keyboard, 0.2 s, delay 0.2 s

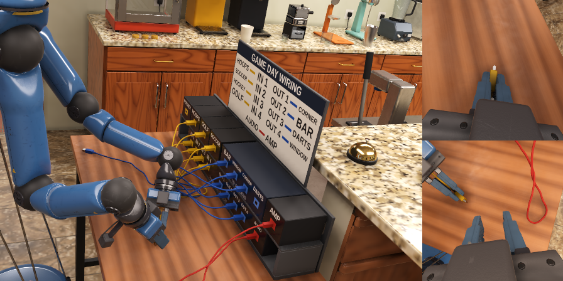R -32 739 914, 38 81 45, 74 2 -67, 34. L -37 839 1055, -4 72 -70, -100 -1 5, 11. Base. Camera 1662, 6 44 89, 99 -14 0

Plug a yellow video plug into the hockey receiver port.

L> r32 w4 q1 j1 x11
